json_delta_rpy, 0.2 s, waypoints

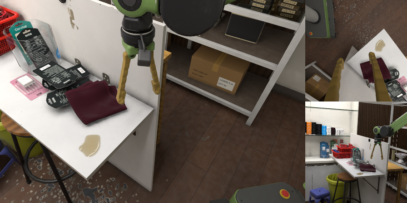R 347 628 929, 0 -1 -100, -24 97 -1, 84. Camera -59 678 1319, 68 -15 -72, -17 -98 4

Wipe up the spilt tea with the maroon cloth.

{"arm": {"position": {"x": 28.7, "y": 35.7, "z": -29.7}, "rotation": {"roll": 0.0, "pitch": 0.1, "yaw": 2.5}}}
